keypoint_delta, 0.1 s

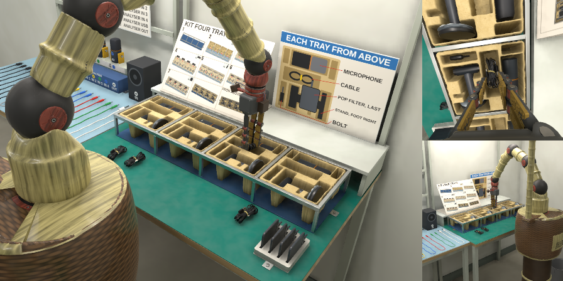R 156 716 1166, 0 100 0, 68 0 73, 30. Base. Camera 825, 2 52 85, 100 -4 0

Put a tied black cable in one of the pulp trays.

R499501498492500492509499510 B500500500
